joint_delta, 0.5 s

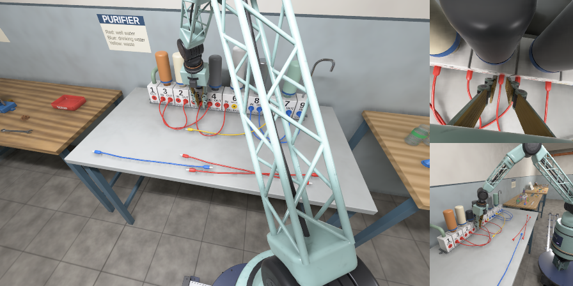R joints 5 42 94 -16 31 43, 928 -121 64, 22 -16 -96, -57 -82 0, 27. Torso joints 19. Base. Head -24 45. Camera 54 177 651, 65 -29 -70, -41 -91 0

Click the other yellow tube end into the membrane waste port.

R497462514529521436499 B500500500
